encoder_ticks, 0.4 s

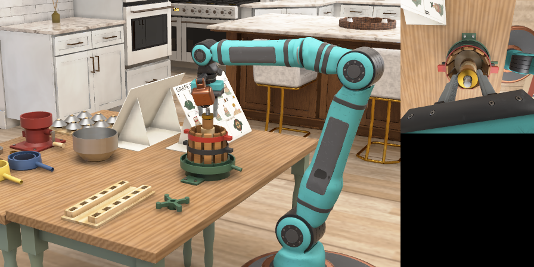R joints 11 -21 116 -6 84 -105, 437 -93 229, 1 -10 -99, -100 -9 0, 43. Camera -358 1987 798, 35 -89 -28, -93 -37 0
2168,1809,3363,1982,3002,850,43

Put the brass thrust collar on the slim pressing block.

2167,1806,3369,1981,2993,852,33
